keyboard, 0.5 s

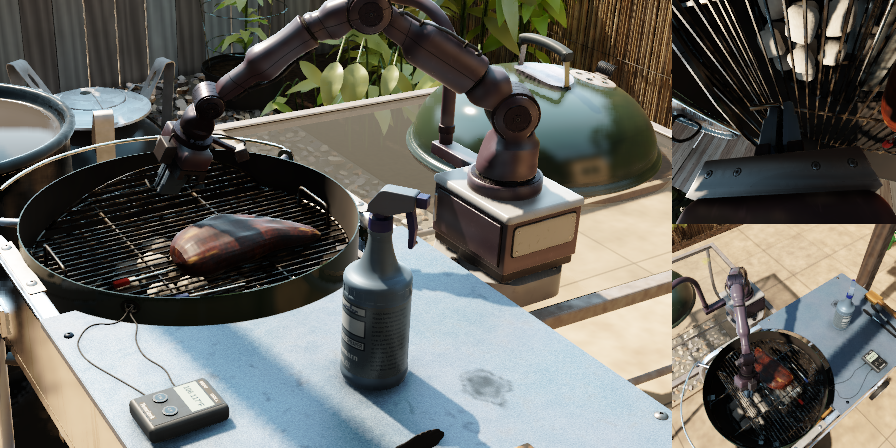R -270 776 1703, -42 90 13, 48 34 -81, 4. Camera 1641, 1 44 90, 100 -2 0

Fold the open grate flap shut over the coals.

> a20 r15 w33 x1
